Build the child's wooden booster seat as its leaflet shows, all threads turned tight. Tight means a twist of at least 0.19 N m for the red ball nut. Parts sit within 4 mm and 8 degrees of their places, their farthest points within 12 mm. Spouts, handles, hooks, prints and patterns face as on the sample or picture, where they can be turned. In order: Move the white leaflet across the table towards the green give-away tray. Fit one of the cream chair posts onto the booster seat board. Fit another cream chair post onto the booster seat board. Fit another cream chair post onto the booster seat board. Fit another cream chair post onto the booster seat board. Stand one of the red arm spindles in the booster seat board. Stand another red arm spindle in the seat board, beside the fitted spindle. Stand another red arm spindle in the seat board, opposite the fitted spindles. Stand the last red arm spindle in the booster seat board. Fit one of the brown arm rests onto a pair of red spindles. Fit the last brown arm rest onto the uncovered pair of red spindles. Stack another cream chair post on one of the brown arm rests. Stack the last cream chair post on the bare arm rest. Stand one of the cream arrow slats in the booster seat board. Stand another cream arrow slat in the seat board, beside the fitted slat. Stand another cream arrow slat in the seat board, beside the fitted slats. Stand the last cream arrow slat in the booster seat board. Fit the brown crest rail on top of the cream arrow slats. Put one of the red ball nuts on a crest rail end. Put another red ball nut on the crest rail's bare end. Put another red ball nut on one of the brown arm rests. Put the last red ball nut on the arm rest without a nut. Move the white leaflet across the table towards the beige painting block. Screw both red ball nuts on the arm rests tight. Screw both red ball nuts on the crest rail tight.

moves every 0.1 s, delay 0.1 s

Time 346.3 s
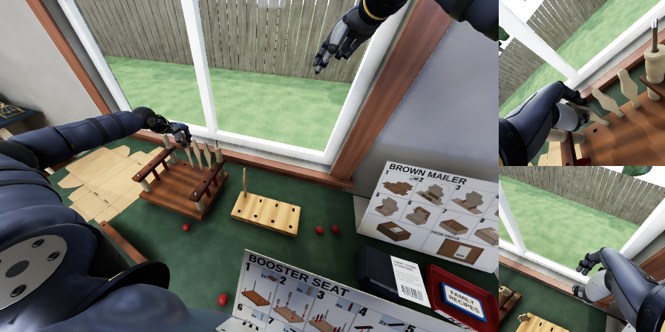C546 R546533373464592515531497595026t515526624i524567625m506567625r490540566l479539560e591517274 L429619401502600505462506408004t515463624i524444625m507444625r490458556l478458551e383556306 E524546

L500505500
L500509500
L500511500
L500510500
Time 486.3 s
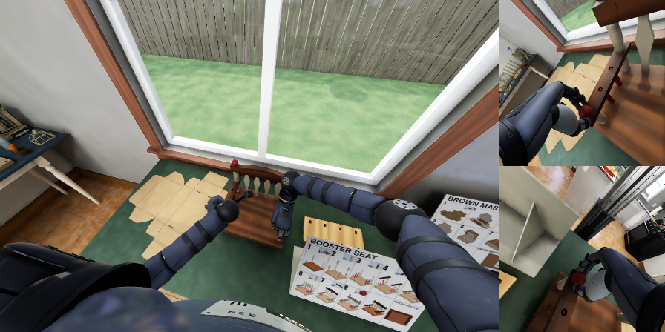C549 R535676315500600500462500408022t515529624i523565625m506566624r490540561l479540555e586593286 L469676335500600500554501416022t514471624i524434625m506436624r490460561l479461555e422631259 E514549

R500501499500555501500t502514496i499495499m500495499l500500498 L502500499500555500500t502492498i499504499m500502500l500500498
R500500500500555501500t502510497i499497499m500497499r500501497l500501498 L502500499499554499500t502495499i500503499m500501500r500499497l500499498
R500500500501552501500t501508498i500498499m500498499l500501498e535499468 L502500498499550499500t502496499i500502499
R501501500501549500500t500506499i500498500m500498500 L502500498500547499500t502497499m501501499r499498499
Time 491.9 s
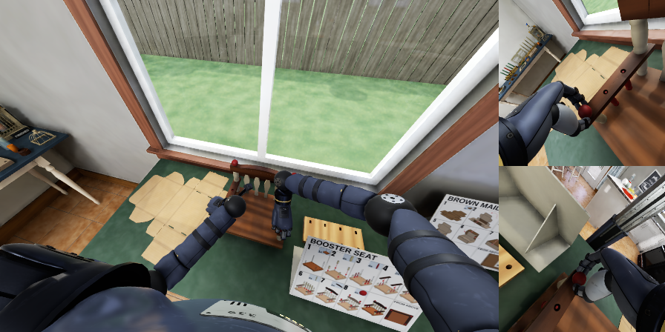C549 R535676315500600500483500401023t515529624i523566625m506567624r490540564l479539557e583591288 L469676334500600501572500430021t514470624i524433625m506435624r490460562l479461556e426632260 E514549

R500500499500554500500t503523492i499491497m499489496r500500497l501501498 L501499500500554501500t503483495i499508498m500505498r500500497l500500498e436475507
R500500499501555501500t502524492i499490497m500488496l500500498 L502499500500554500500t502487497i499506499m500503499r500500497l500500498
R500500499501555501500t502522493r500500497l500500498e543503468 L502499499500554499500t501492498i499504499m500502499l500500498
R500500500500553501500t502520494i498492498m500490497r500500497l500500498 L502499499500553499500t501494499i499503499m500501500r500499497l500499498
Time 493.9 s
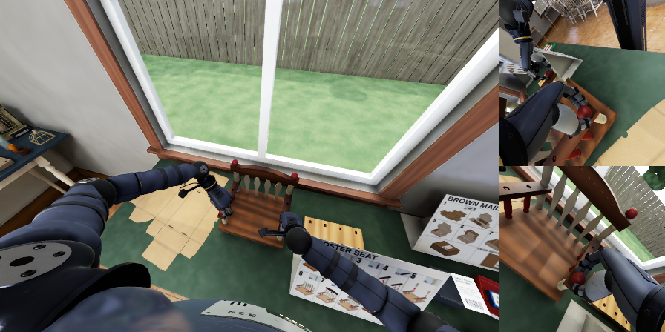C549 R535676315500600500525500597023t515528624i523566625m506566625r490543556l478542551e591625237 L470676335500600501431499572023t515472624i523435625m506434625r490457556l478458551e404594307 E514549

R500500499500535499500 L501500499499534501500t499491498i500502500
R500500499500514499500t501506499i500498500m500498500 L501500499500514501500t500495499i500501499m500502499
R500500499500491499500t500499500i499500500m499500500 L501499498500492501500t500501500i500500499m500500499
R500500500499471499500t500498500i499501500m500501500 L501500498500472501500t500502500i499499500m500499500e480498490
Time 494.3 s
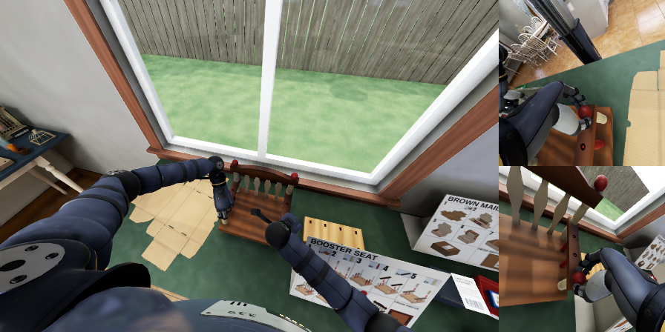C550 R535676315499600501568500573023t515528624i524566625m507567625r490543556l478542551e575631237 L470676335500600500473500596024t516472624i524434625m506433625r490457556l478458551e414595313 E514549

R500501500499456499500t500497500i500502500m500502500e549482502 L500500499500457500500t500502500i499497500m500497500
R500501500500448500500i500502500 L499500499500449500500
R500500499500446500500m500501500 L499500499500446500500i500499500m500499500
R499499498500449500500i500500499e547464517 L499500499500449499500
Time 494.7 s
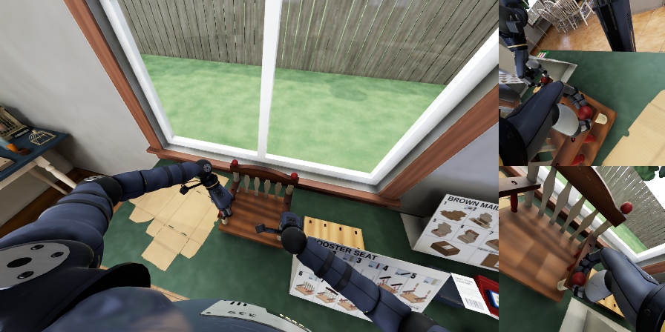C549 R535676315501600501516499599029t515524624i523568625m506568625r490543556l478542551e593624238 L470676335499600500425499566029t515475625i523432625m506431625r490457556l478458551e402594306 E514549

R500499499499452501500i500499500r500499502l500499501 L499500500500453499500
R501500500499456501500i500501500m500501500 L499500501500456500500t500501500r500500501l500500501
R501500501499462501500 L500500500500462500500i500499500m500499500r500500503l500502504
R500500500500467500500r500497504l501499505 L500500499501468499500r500500504l500501503e488503482
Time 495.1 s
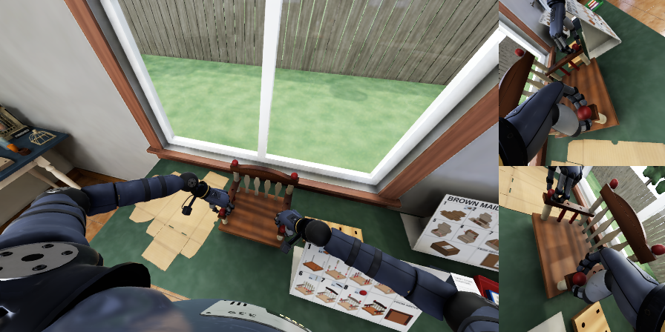C549 R535676315501600501446500584029t515524624i523568625m506569625r490542557l478541552e610608247 L470676335499600500400499499029t515476625i523432625m506432625r490457556l478458551e390591296 E514549

R500500500500469500500t500499500r500498506 L500500498501470499500l500500503
R500500500499469500500 L500500499500470500500m500499501r500502504l500500503
R501499501499469500500r500501503l500500503 L501499500500469500500r500501503l500500502
R502500502499469500500r500500502 L500500500500469500500l501502504
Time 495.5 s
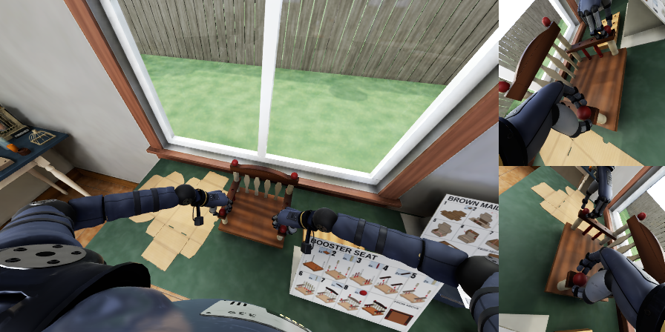C549 R535676315501600501410500543031t515524624i523569625m506570625r490540563l479540557e614592264 L470676335500600500414500449031t515476625i523431625m506430625r490458562l478459556e386596286 E514549

R501500501499467500500r500500502 L500500501500467500500i501499500r500500502
R499500499500462500500l500500501 L500500501500462500500r500500502e516536466
R499499499500458501500 L499500500501458501500
R499499500500453500500r500500501 L499501500500454501500r500501501
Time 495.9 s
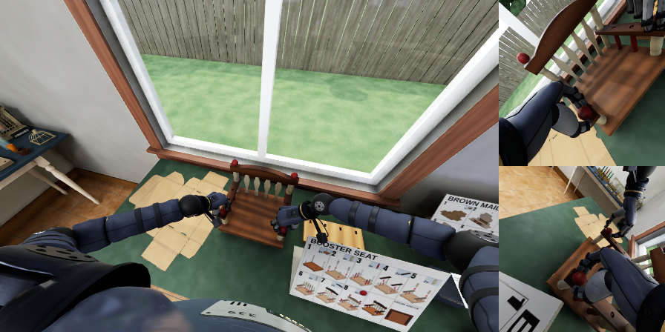C549 R535676315501600501400501491031t515524624i523569625m506570625r491540565l478540559e607592272 L470676335501600500453500412032t515476625i524430625m506430626r490459564l478461559e392611271 E514549

R499500500500448500500l500499501 L500501501500450500500r500501501
R500500501500446500500e459498532 L500501501500447501500e554540479
R500500501500446499500 L500501500500447501500r500500501
R500500501500446499500 L501500500500447501500r500500501
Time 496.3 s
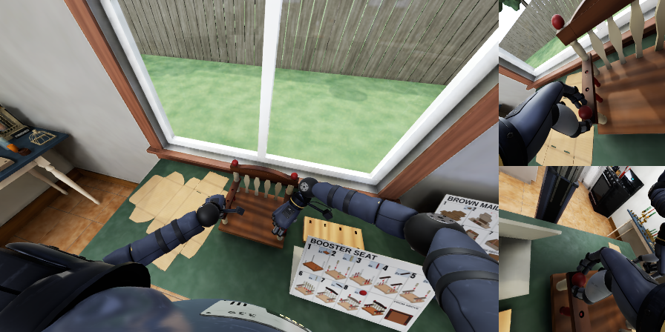C549 R535676315499600501436500423031t515523624i523569625m506570625r491540566l478539560e590592285 L469676335501600501527500404032t515476625i524430625m506430626r490460565l478461559e413628261 E514549

R500500500500447499500t500502500m500498500e459493523 L501501499499448501500t500497500i500501501m500503500e566521500
R501500500500456499500t500504500i501497500m500496500 L502500499499457501500t500499500i500504501m500504500
R501500501500468498500t500504500 L502500500499469501500t500498500i500502500m500501500
R500500500500483499500t500502500i500501500m500500501 L502500500499483500500t501492498i499502499m500502499r500500499
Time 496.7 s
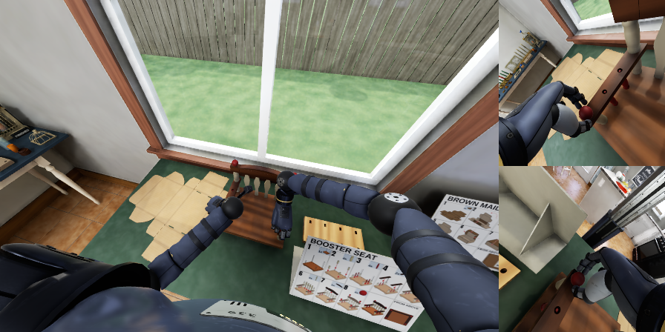C549 R535676315499600500502500400028t515525624i524568625m506567625r491540566l478539560e577589292 L469676335500600501583500444029t515476625i524432626m506433626r490460566l478461559e436634261 E514549

R500500500501494499500t501513497i499497499m500496498r500500498l501501498 L501500500500494500500t502483495i499505498m500506497r500500497l501499498
Rt502524492i498491497m500490495r500500497 Lt502476492i499509497m500510496
R499500499500500500500t503529489i499488496m499487494l501501497 L500499500t503474491i499510497m500510496r500500497l501500497
Ri499490497r500500497 Li499510497r500500497l500500498
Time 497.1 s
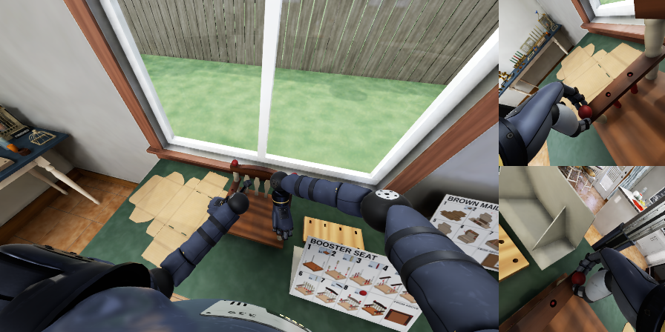C549 R535676315500600501512501401024t515527624i523566624m506566624r491540564l479540558e576589292 L470676334500600500588500453023t515472624i523434625m506435624r490459564l479460558e438634261 E514549

R500500499t503528490i499488497m499487495r500500497l500500498 Lt503474491i498511497m500510496l500500498
R500500499500501500500t502526491i499489498l500500498 L499498501500501500500t503477493i499510498m500509497r500500497l500500498
R500500498500509500500t502523492i499490497m500489496r499500497l500500498 L500498501500509500500t503479494i499509498m500508498l501499498
R500500499500519500500t501520494i499492498m500492498l500501498 L500499501500519500500t502483495i499507498m499506498r500499497l501499498
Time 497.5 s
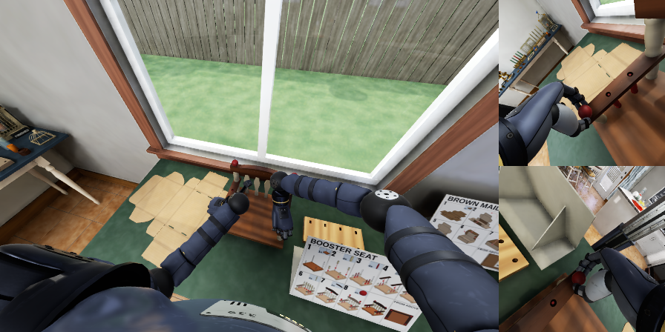C549 R535676315500600500510500400022t515528624i524566625m505565624r491540561l479540555e577590292 L470676334500600500587500451022t515472624i524434625m506435624r490460560l479460555e437634261 E514549

R500501499500533500500t501514496i499496499m501495499r500501497l500501498e522503491 L500499501500533500500t502488497i499504499m499504499l500499498e459493499
R500501499500547500500t501509498i499498500m501497500l500501498 L500499501500546500500t501492498i499502499m500502499r500499497l500500498
R500501499500553501500t501506499i499499500m501498500r500501498l500501498 L500499501500553500500t501494499i500501500m500501500l500499498
R500501499500554501500t501505499i499500500m500499500l500501498e544505473 L500499500500555500500t501495499r500499499l500499499e434470510
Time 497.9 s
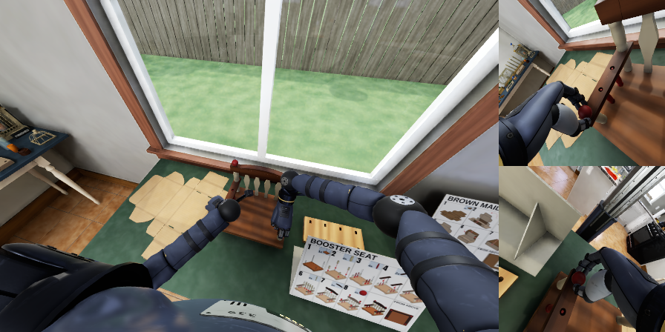C549 R535676315501600500455501411023t514527624i524566625m506565625r490541558l478541553e589592285 L470676335500600500549500413023t515472624i523433625m506435625r490459557l479459552e416629261 E514549

R500501499500555500500t501504499r499502499l500500499 L501499500501554500500t501493499
R500501499500555500500m500500499r500501501l500499501 L501499500500554499500i500503499
R500500499501551501500t502507499i500498500m500498499e536498470 L501499499499552499500t500494498i500502499
R500500499501548501500t503511497i500496499m500496498 L501499499500548499500t499496499m501501499r499500501l500501501
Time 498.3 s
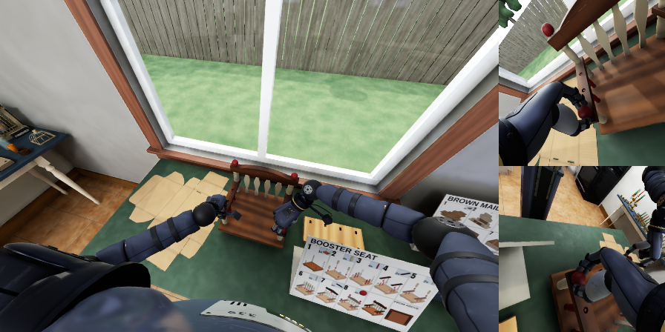C549 R535676315501600500408501462025t514527624i523567625m506566625r490542557l478541552e603593276 L470676335499600500481500402024t516472624i524433625m506434625r490458557l478458552e397617267 E514549

R500500499501544501500t503516496i499494498m500493498r500501499l501501499 L501499499500543499500t499497499
R500499499500538501500t503515496 L501499499500537499500t500493499i499502500m500504499
R499499499500534502500i499493498r499501498e511509478 L500499499500533499500t501488497i499504499m500506497
R498499498501533502500l500500499e506526466 L500499499499532499500t502484496i499506499m500508497r500499499
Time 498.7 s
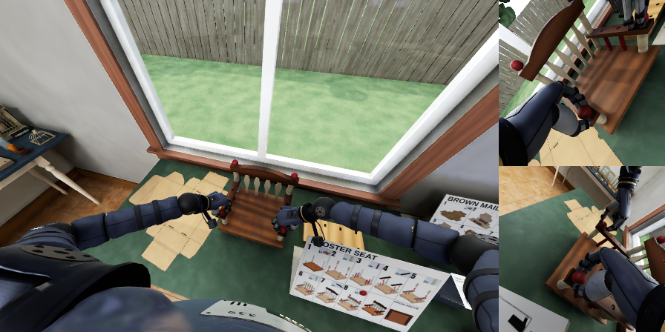C549 R535676315501600500405501532022t515528624i523566625m506565625r490543557l479542552e614592264 L470676334499600501421500439024t514472624i523434625m506434625r489458558l478459552e386597284 E514549

R498499498501532501500 L500499500499531500500t502486496i500505499l501499499e502474532
R498499499501531500500t502513497i499495499 L500499500500530500500
R498499499500531500500t503511497m500495498 L500499500500530500500t501488497m500507498r500499499l500499499
R498499499500535500500t503510498i499496499 L500499499500534500500t500489497i499503499m500506498
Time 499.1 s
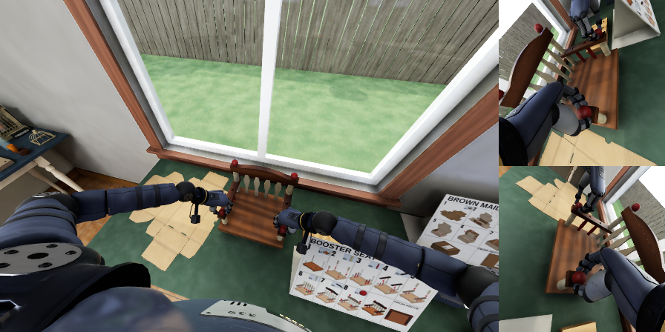C549 R535676315501600500426500568022t514528624i524566625m506565625r489543556l478542551e613602253 L469676335499600500403499475022t516472624i524434625m506434625r490457557l478458552e387590294 E514549

R498499500501541500500t503509498m500496499 L500499499500540499500t499491498m500505499
R499499500501546500500t503508498i500496499 L501499499499545499500t499494499i499502500m500504499
R499499500501550500500t502508498i500497499m500497499 L501499499499549500500
R499499501501553500500e449535484 L501500499500552500500i500501500
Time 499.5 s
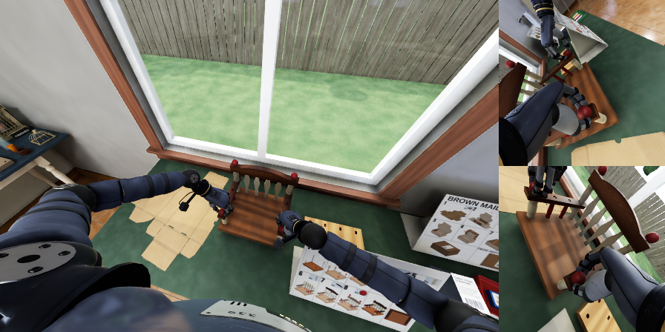C549 R535676315500600499487501599023t515528624i524566625m506565625r489543556l478542551e598621238 L469676335500600501409499542024t515472624i523434625m506434625r490457556l478458551e398593303 E514549

R499499501501554500500 L501500499500553500500t500495499m500503499r500501501l501501501
R499499500501551500500t502509498i499496499e443523499 L501500499500549500500t499496499i500499500m500502499r500501502e537500525
R499498500501540499500t502511497m500496499 L501500499500538501500r500501503l501501502
R499499500501527499500t503512497i499495499m500495499e472506509 L500500499500526501500t499497499m500501499r500501503l501501503
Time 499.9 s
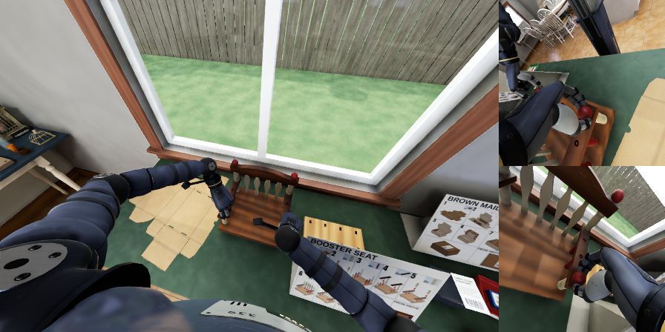C549 R535676315499600500553501585023t515528624i524566625m506565625r489543556l478542551e580630236 L470676335501600501455500589024t515474625i524434625m506434625r490458557l478459552e410594311 E514549

R500499500500513499500 L500500498500513501500r500501503
R500498501500504500500 Lt499496499i500501500l500501502
Rt502511498 Lt500491498i500502499m500503499
Rt501510498m500496498 Lt500487497i500504499m500505499r500500498l500499499
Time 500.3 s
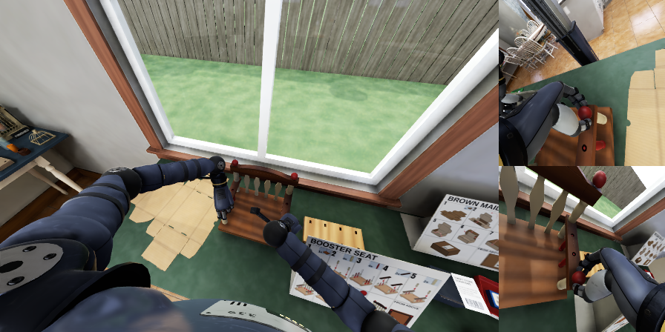C549 R535676315500600500572500569023t516528624i523566625m507565625r489543556l478542551e573631238 L470676335500600500478500597026t515474624i523433625m506434625r490459561l479460555e415594314 E514549

R500499501501497500500t501507499i499497499m500497499 L500500499500497500500t500491498i500503499m500503499r500500498l500499499
R500499501501488500500t500502500i500499500m500499500 L500500499500488500500t500498500i500500501m500501500r500500499
R500499500500475500500t500499499i500501500m500501500 L500500499500476500500t500502500i500498501m500498500r500500501l500501501
R500499500500461500500t500498499i500503500m500503500e545485500 L500500499500462500500t500503500i500496500m500497500
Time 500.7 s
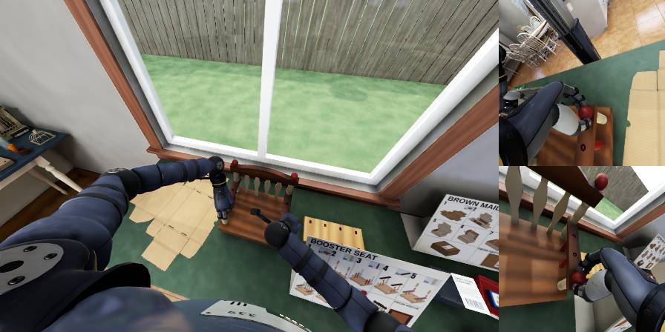C549 R535676315500600500566500575024t515527625i523566625m506565625r489543556l478542551e576631238 L470676335500600501470499595024t515474624i524435625m507434625r490459560l478459554e413594313 E514549

R499499500500451500500i500503500 L500500499500452500500r500500501
R500500500500447500500t500499500i500502500 L500500500500447500500t501501500e461494474
R501500499500447500500i500499500m500501500 L499499500500447499500
R501500499500450500500i500499500e543462520 L499499500500451499500m500499500r500500502l501500501
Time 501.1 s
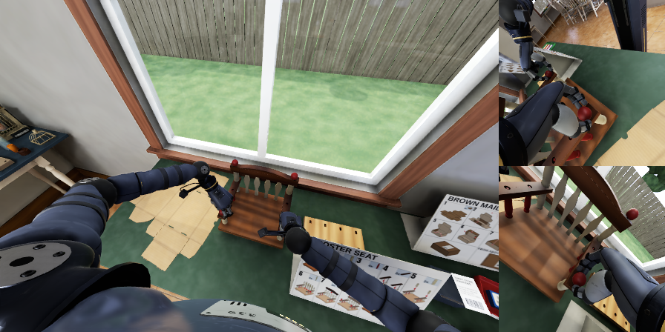C549 R535676315501600500494500600029t515524624i523569625m507568625r489543556l478542551e602618240 L470676335499600500412499547031t515477625i524431625m507432625r490459561l478460555e396592302 E514549

R500500499500454501500m500501500 L499500501501455500500l501500502
R501500500499459501500i500501500m500502500r500500503l500499501 L500500501501460500500m500499500r500500502l501501502
R501500500499464501500r500499504l501498505 L501500500501465499500r500500502l501501502e486498484
R501500501500467500500r501496505l500499504 L501500498500467499500r500500502l500500502e490510477
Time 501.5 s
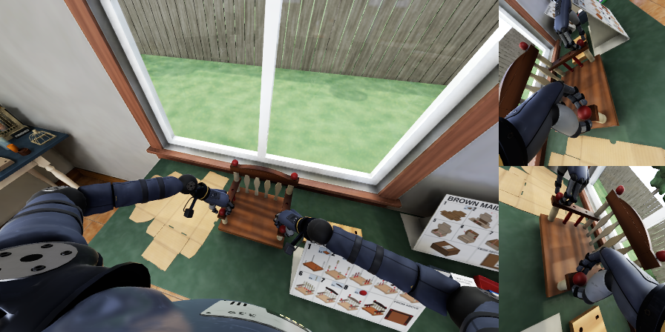C549 R535676315501600500438500579030t515524624i523568625m507569625r489543557l478541551e611606249 L469676335499600500400499491031t515477625i524431625m507431625r490459563l479461557e389590296 E514549

R501500500500468500500i500501501r500498506l500499503 L501499498500468499500r500500502e494522469
R501499500499469500500l500500502 L500499500500469499500l500500501e499528466
R502500501499470500500i500501500r500501503 L498500501500470500500t500499500r500501501
R501500501500469500500r500500502l501500502 L499501501500469501500r500501501
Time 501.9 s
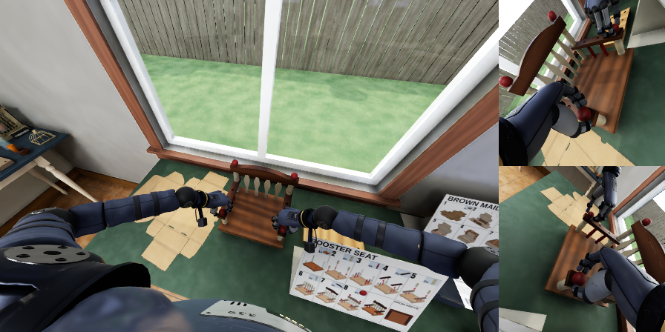C549 R535676315501600501406500535031t515524624i523570626m507570625r490540564l478540556e613590267 L470676334500600500419500441032t515477625i524431625m507430625r490459565l479461559e386600281 E514549

R500500500500464500500r500500502 L501501501500464501500
R499500500499459500500t500499500l500500502 L501500500501460500500
R499500499499454500500l500500502 L499500500501455500500
R499499500500450500500 L499501501500450501500
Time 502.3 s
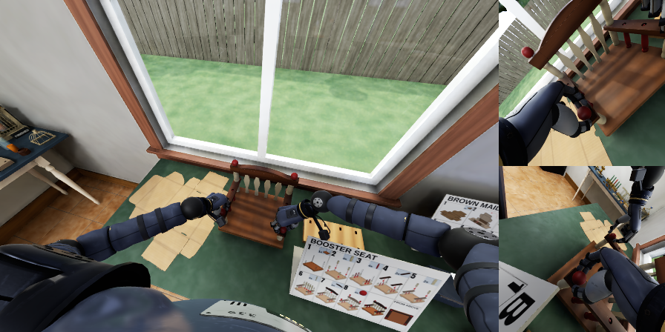C549 R535676315501600500401501487031t515524624i523570625m507570625r490540566l478540558e607591272 L470676335501600500455500410031t515476625i524431625m507430625r490460566l479461559e392611270 E514549

R499499501500447500500e461499531 L500501501500448501500
R500500500500446499500 L500501500500447501500e563534483
R501500500500446499500 L501501499499447501500
R501500500500446499500 L502500500499447500500e565519502
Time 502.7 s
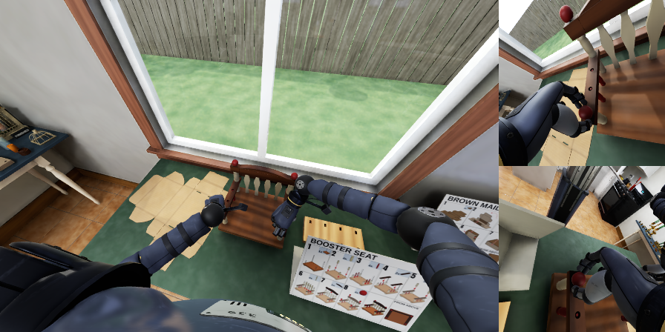C549 R535676315500600501439500421032t515523624i523570625m507570625r490540566l478540559e592591284 L469676335501600501531501405031t515476625i524431625m507430625r490460566l479461559e414628258 E514549

R501501501500453499500t500504500i500496500m500496500 L503500499499454500500t500498499i500499500e554511510
R500501501500464499500 L503499500499466501500t501487497i499504499m499505498r500500499l500499499
Ri500496500m500495500 Lt502477494i499509498m499510497r500500497l501500498
R500500500500506499500i500499500m500498499 L501500500500506501500t504466487i498516496m499516494l501500497
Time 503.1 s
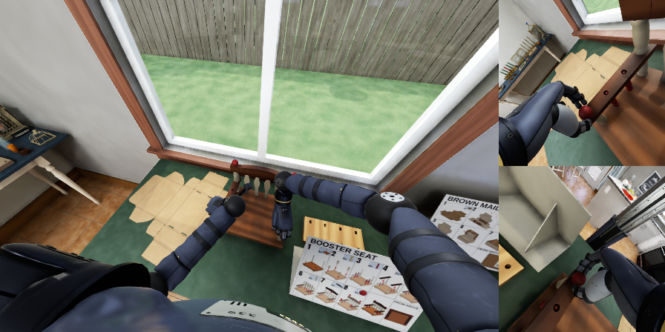C549 R535676315499600500507500400026t516526624i523567625m507567626r490540566l478540559e577590292 L470676334501600500585500448025t514473624i523432624m506433624r490460565l478461559e439634259 E514549

R500500500501527499500t501518495i499492498m499492497r500500498l501500499e517501494 L500500501500527501500t506461482i498518494m500516493r500500497l501499497
R500500500501543500500t503532487i498485495m499485493r500500497l501500497 L499499501500544500500t506461481i498519494m500516493r500500497l501500497e446490499
R500500500500551500500t504534486i498484495m499484493 L500499501500552500500i498520493r500500497l500500498
R500499499500554500500t505534485i498484494m500484492r500500497 L501500501500555500500t505464483i498518494m499515494r500500497l500500498e433474509
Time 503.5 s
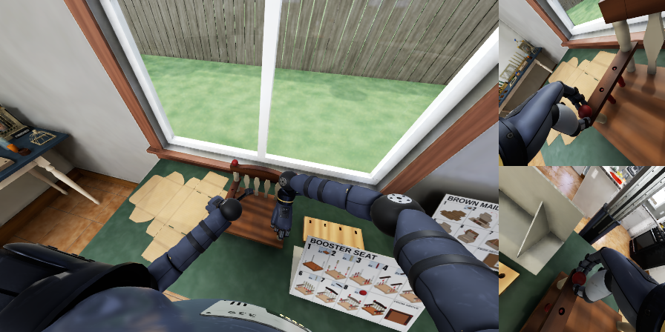C549 R535676315500600501461501408021t515529623i523565625m506565625r490540564l479540557e588591287 L469676335500600500554500416021t515470624i524433625m507435624r490460561l479461555e419630259 E514549

R500499499500554501500t505533486i498483494m500483493r500500497l501500498e543503472 L502500500500555500500t504468487i497516495m499513495r500500497l500500498
R500500499500554501500t504529489i498485495m499485494l501501498 L502500500500555500500t503473489i497513496m499511496l500499498
R501499500500552501500t504524491i498488496m499488495r500500497l500500498 L502500499500553499500t503477492i498511497m500509497r500499498l500499498
R501499500501549501500t503519494i498491498m499490497l500500498e532495474 L502500499499549499500t503481494i499509498m500508498
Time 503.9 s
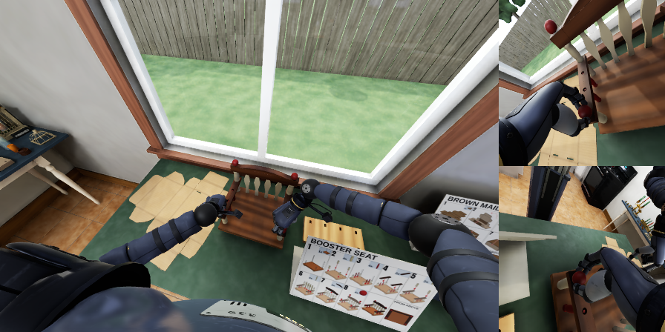C549 R535676315501600500407501464021t515529624i524565625m506565625r490540561l479540555e605593274 L470676335499600501475500403021t514470624i523433625m506435624r490460558l479460553e395614268 E514549

R501500500501544501500t503515495i499493498m500492497r500501497l500500498 L503500499499544499500t503483495m500507498r500499499l500499499
R500499500500535501500t502513497i499494499m500494498l500501498 L502500499500535499500t503484495i499508498r499499499l500499499
R500499500500526501500t501510497i499495498m500495498r500501498l500501498 L501500499500525499500m500506498
R499499499501514501500t501510498r500501498 L501499499500513500500r500499499
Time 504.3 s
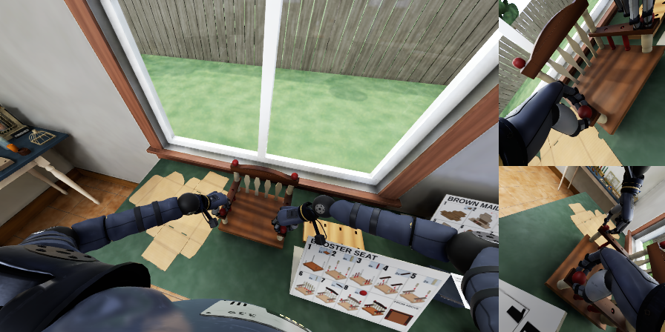C549 R535676315501600500403501523022t516528624i524565625m506565625r490541558l479541552e613589267 L470676335500600501425500434022t514471624i523433625m506435624r490459557l478459551e386600281 E514549

Ri499495499l500501499 L501499499500504500500t504481494m500507497r500499499
Rt502516496i499493499m500493498r500501499 Lt503479493i499510497m500508497r500498499
Rt503523492i498490497m500490496r500501499 Lt503478493i499511497
R499499500500502500500t503522493m500491496 L501500499499502500500t503476492i498512497m500510497
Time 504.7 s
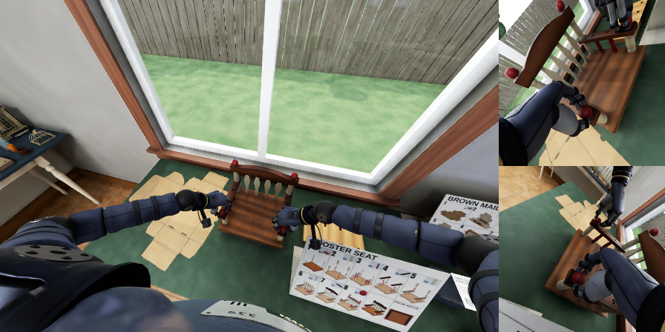C549 R535676315500600501405500531022t515527624i524565625m506564625r490542556l478542551e613589267 L469676335500600501420500440022t514471624i524433625m506435624r490457556l478459551e386599282 E514549

R500500500499511500500t502520494i499491497m500491497 L502500499499511500500
R499499499500521501500t502518495m500492497 L502500498500521500500
R498499499500526501500i499492498 L501500498500527500500e502479527
R499499499500529501500t502517495i499493498m500493497r499501500 L500500499499529500500t504479493i499510497m500508497
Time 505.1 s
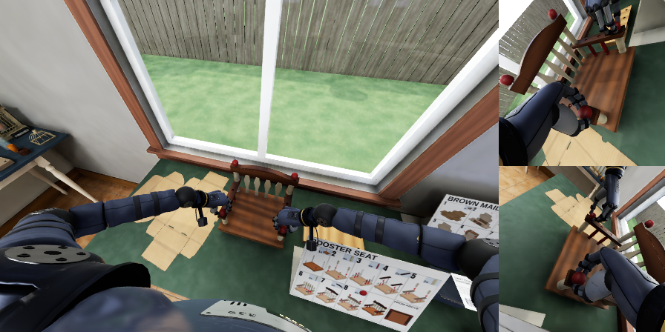C549 R535676315501600500411500546022t515527624i524564625m506564625r490542556l478542551e614591264 L470676335500600501411500454022t514471624i523434625m506435625r490457556l478459551e386595287 E514549

R499499499500531500500t503516496i499494499m500494498 L500500499499530500500t504480494i499509497m500507497
R499500499500535500500t503514496 L500500498500534500500t503482495i499509498m500506498
R499500500501541500500t503513497i499494498m500494498 L500500498500540500500t502483495i499508498
R499499500501545500500t503512497i499495498m500495498 L500500498500545500500
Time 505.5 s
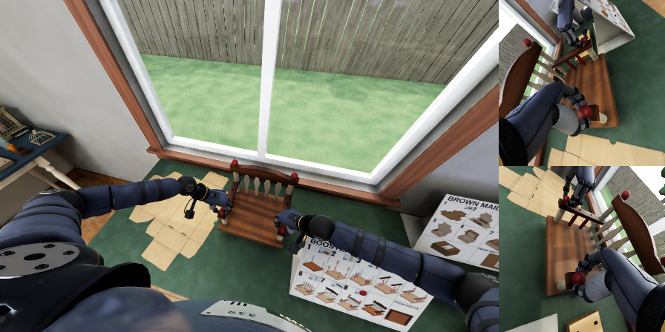C549 R535676315500600500442500581022t515527624i524564625m506564625r490543556l478542551e612605250 L469676335499600501400499499022t515471624i523433625m506435624r490457556l478459551e389591296 E514549

R499499500501549500500t503511498i499496499m500496499e458543471 L500500498500550500500
R499500500500553500500 L500500498499553500500m500506498
R499499500500555500500t503513497m500495498 L500500498499554501500
R499499500500551499500t503511498e445526498 L500500498500550501500t500483495
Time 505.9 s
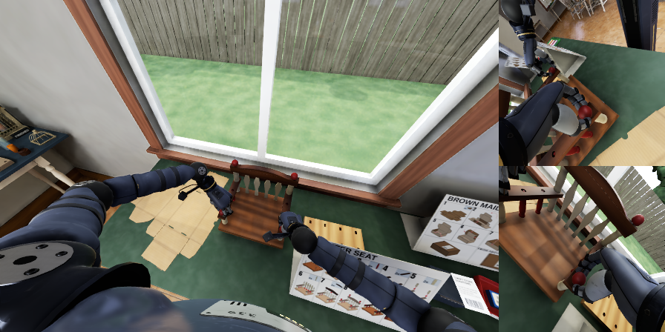C549 R535676315499600500511500599023t515527624i524564625m506564625r489543556l478542551e595622238 L470676335500600501425500566022t516472624i523434625m506436625r490457556l478459551e402595305 E514549

R499500499500539499500t503510498i499497499m500496499 L500500498500539501500t498484495i500507498
R499499499500526499500t504508498m500497499 L499500498500527501500
R499499499500513499500t505507498i499498499r500500501 L499500498500514501500t495484495m501504498
R500500499t504507499r500499501l501499501
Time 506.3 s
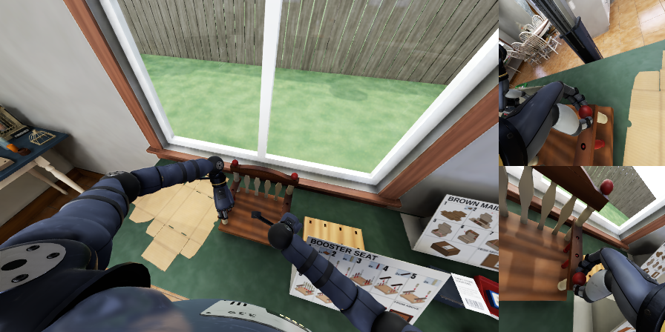C550 R535676315499600501565500576023t514527624i524565625m506565626r489543556l478542551e577630238 L470676335501600500475500597022t519472624i524434625m505436624r490457556l478459551e414596312 E514549

R500500499500501499500t505508498r500499502l501499502 Lt494483495
Rt504512497i499495499m500494498 L499500499t494481494m500506498
Rt504517496i499493499m500491497r500501500l500501500 Lt495479493i499507498m500507497
R501499499500498500500t501510498i499495499m500494498r500500499l500500499 L501500499500498500500t497486496i499504499m500505498
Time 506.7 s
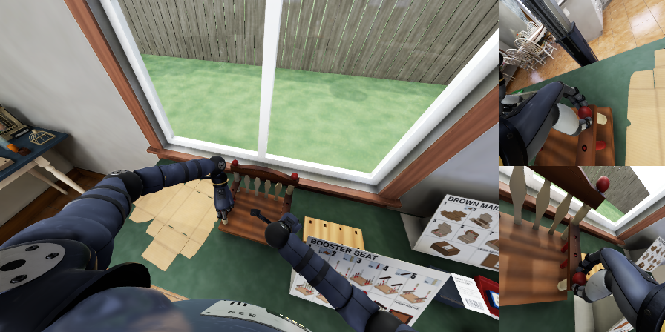C549 R535676315500600501567499574023t517528624i523565625m506566626r490542558l479541553e575631238 L470676335500600500479500598022t517472624i524435625m506435625r490457556l478459551e416596313 E514549

R501499499500491500500t499501500i500499500m500499500 L501500499501491500500t500497500i500501500m500501500e493498498
R501500499500482500500t498498500i500502500m500501500l500499500 L501500499501481501500t501501500i500499500m500499500
R500500499500471500500t498497500i500503500m500503500 L501500499500471500500t501503500i500497500m500498500
R500500499500463500500t498497500i500504500m500503500e542483501 L500501500500463500500i500496500m500497500
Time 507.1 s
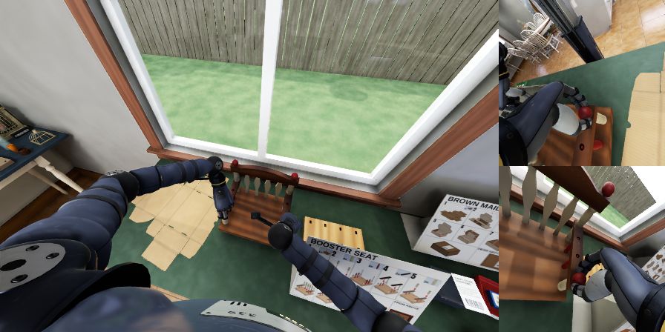C549 R535676315500600501551499586026t517526625i523566626m507567626r490542557l478541552e584628237 L470676335500600500459500591025t517474625i524435625m506434625r490457556l478459551e410596310 E514549

R500500500500461500500t499497500 L499501500500460500500i500497500m500498500
R501500500499463500500t499501500i500500499r500500502l501500502 L499500500500462500500t501498500i500502500m500501500
R500499499499471501500i500499500r500498503l501499502 L499499500501471500500e478495486
R500499499500481501500m500499499r500497504l501499505 L499499501501481500500t500499500i500502500r500501501l500500501
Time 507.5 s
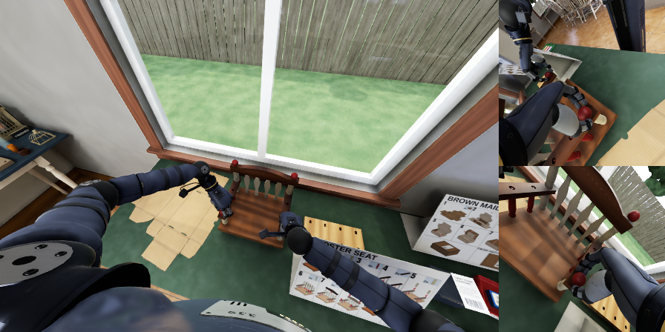C549 R535676315501600500503500600031t516523625i523569625m507569626r490542558l478540552e597622239 L470676335500600500420500560029t517476624i524432625m506432625r490457556l478459551e401595304 E514549

R501500500500491501500r500497504 L500500500500490499500
R501500500500497500500r500499503l500500504
hold
Rt499505500i500495500m500495500r500501503l500500502 Lt497499500i500503501m500504501r500502509l501502508
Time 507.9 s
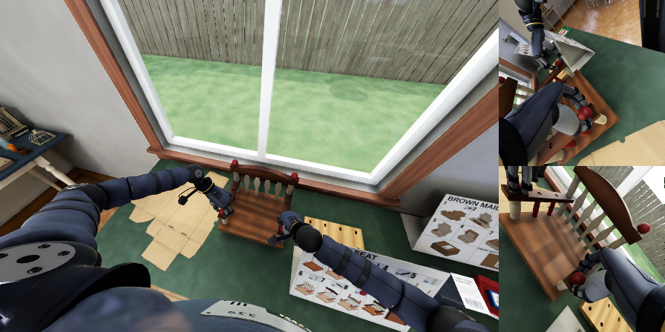C549 R535676315500600500485500599028t516525625i523568626m507568625r490539563l478539558e602618240 L470676335500600500410500544027t518475625i524434625m506433625r490458557l478459552e397594302 E514549

Rt500512497i500494498m500494498r500501502 Lt498488497i499504499m500504499r500502508l501502507
Rt502528491i499486496m499487495r500501499l501500498 Lt501472490i498511496m500511495r500501504l501501504
Rt505540481i497481492m499482491r500500497 Lt504459481i497518493m499518491r500499497l500500498
Rt504538482i497482493r500500497 Lt505460481m499518491r500500497l501500497
